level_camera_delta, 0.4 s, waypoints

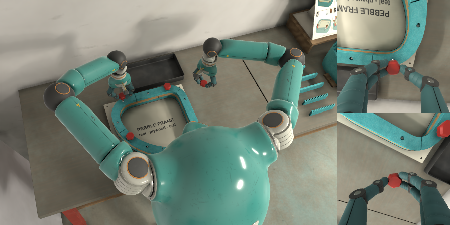R 203 1191 867, 0 100 2, -74 -1 67, 22, tips 0 -19 145, 12 19 147, -12 20 146. L -155 1208 802, 0 100 0, -93 0 -38, 22, tips 0 20 145, 12 -18 146, -12 -19 147. Base. Camera 1325, 3 86 51, 100 -4 0

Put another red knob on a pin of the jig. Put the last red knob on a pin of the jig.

R470500390499439499485t500522491i500483494m500485495 L502504500500500500486t500486495i500510497m500514495 B500500500
